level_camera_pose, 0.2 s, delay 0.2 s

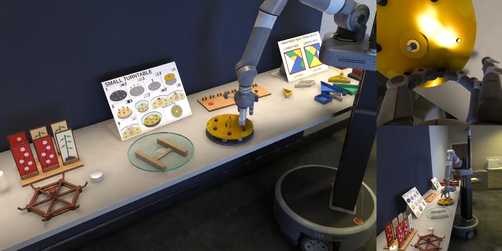R 241 923 1516, 0 100 4, 25 -4 97, 11, tips 0 -15 157, 30 105 171, 0 20 157, -30 94 177. Base. Camera 972, -2 53 85, 100 4 0
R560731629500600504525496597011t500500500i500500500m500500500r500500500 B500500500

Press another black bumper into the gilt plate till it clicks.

R560732629501600504525496597000t500505498i500497501m500492498r500499500
